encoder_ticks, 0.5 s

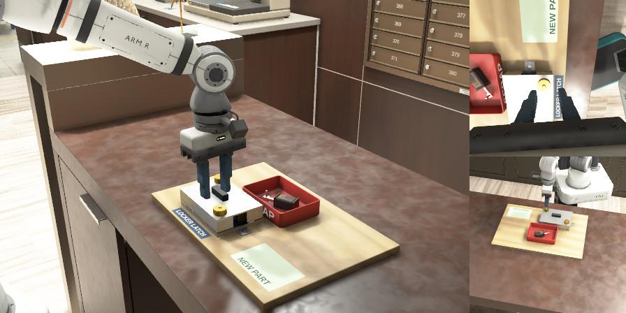R joints 39 11 106 0 63 70, 420 -292 109, 0 0 -100, -95 32 0, 34. Torso joints 370. Camera -272 -832 560, 74 53 -40, 57 -82 -2
2491,2177,3249,2046,2765,2844,34,370

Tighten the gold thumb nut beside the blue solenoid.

2497,2095,3226,2050,2875,2449,62,370
